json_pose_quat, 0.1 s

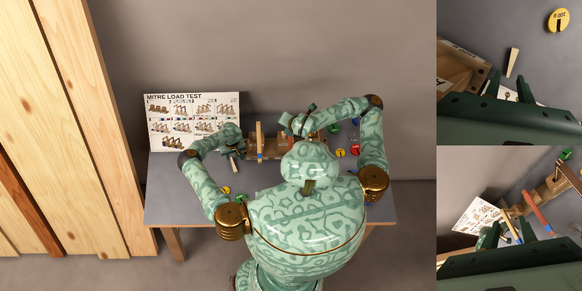R 407 -76 399, 59 6 -80, -52 -73 -44, 40. L 491 120 71, 0 -1 -100, -3 100 -1, 33. Base. Camera -473 352 1961, 48 -9 -87, -26 -97 -5
{"right": {"position": [0.407, -0.076, 0.399], "rotation": [0.140, -0.888, 0.336, -0.281], "gripper": 0.040}, "left": {"position": [0.491, 0.120, 0.071], "rotation": [0.002, 0.016, -1.000, 0.004], "gripper": 0.033}, "base": [0.000, 0.000, 0.000]}

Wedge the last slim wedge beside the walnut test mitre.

{"right": {"position": [0.407, -0.077, 0.399]}, "left": {"position": [0.490, 0.122, 0.067], "rotation": [0.002, 0.008, -1.000, -0.003]}}
